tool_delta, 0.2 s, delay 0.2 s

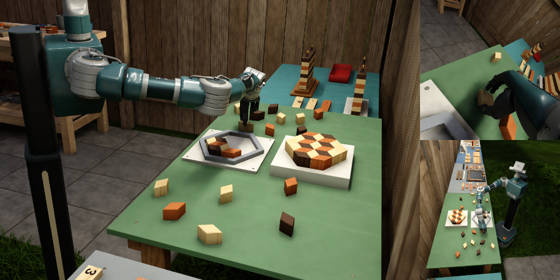R 144 605 1531, 0 100 0, 3 0 100, 34, tips 15 22 125, 24 71 126, 6 71 126, -10 40 66, -21 39 60. Base. Camera 650, 1 41 91, 100 -1 0

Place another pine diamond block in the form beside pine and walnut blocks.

R499499509500500501483t500506499i499496499m500497500r500500498l500501499 B500500500
